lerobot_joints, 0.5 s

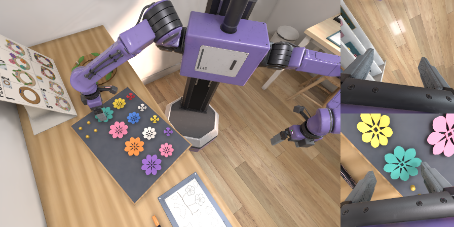R joints 138 -7 -51 112 62 -62 5, 385 -492 52, 0 0 -100, 86 51 0, 94. L joints 140 79 48 124 64 112 -169, 402 328 89, 0 0 -100, -11 99 1, 94. Torso joints 624. Base. Camera 721 -151 739, -48 -3 -88, -17 98 6
{"right_j1.pos": 138.4, "right_j2.pos": -7.3, "right_j3.pos": -50.8, "right_j4.pos": 112.1, "right_j5.pos": 62.4, "right_j6.pos": -62.0, "right_j7.pos": 4.6, "right_grip.pos": 100, "left_j1.pos": 139.9, "left_j2.pos": 79.3, "left_j3.pos": 47.8, "left_j4.pos": 124.0, "left_j5.pos": 64.2, "left_j6.pos": 112.1, "left_j7.pos": -168.8, "left_grip.pos": 100, "t1.pos": 623.9, "forward.pos": 0.0, "left.pos": 0.0, "turn_left.pos": 0.0}

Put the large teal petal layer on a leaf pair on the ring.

{"right_j1.pos": 137.3, "right_j2.pos": -7.2, "right_j3.pos": -48.7, "right_j4.pos": 111.5, "right_j5.pos": 62.6, "right_j6.pos": -60.5, "right_j7.pos": 3.0, "right_grip.pos": 100, "left_j1.pos": 139.9, "left_j2.pos": 79.3, "left_j3.pos": 47.9, "left_j4.pos": 124.0, "left_j5.pos": 64.2, "left_j6.pos": 112.0, "left_j7.pos": -168.9, "left_grip.pos": 100, "t1.pos": 623.8, "forward.pos": -0.1, "left.pos": 0.0, "turn_left.pos": 0.0}
